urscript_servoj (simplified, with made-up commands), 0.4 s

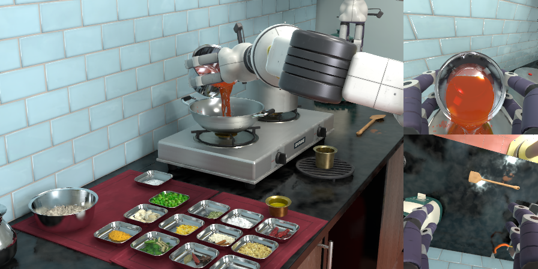R joints 1 107 9 88 107 -100 -89, 517 -868 239, 0 0 -100, 0 100 0, 202, tips 29 -117 235, 29 116 235, -29 116 235, -29 -116 235. L joints 106 17 -102 94 -146 34 -12, 898 -188 298, 71 -64 -30, -67 -74 0, 138, tips 30 85 234, 29 -78 234, -29 -76 235, -29 74 235. Torso joints 571. Camera 390 1494 655, 29 -90 -31, -95 -31 -1
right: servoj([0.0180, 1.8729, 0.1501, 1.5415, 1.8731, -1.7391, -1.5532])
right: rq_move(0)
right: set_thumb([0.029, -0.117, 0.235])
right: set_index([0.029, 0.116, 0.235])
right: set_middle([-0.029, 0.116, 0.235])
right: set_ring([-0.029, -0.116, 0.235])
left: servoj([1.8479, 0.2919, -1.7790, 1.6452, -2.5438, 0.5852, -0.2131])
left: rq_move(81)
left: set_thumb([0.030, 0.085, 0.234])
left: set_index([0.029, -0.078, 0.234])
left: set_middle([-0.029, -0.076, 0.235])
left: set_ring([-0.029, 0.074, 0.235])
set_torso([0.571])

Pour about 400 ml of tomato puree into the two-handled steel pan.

right: servoj([0.0204, 1.8723, 0.1490, 1.5433, 1.8718, -1.7399, -1.5519])
left: servoj([1.7696, 0.3158, -1.7176, 1.6766, -2.6995, 0.6118, -0.1578])
left: rq_move(99)
left: set_thumb([0.030, 0.066, 0.235])
left: set_index([0.029, -0.051, 0.233])
left: set_middle([-0.029, -0.049, 0.233])
left: set_ring([-0.029, 0.051, 0.234])
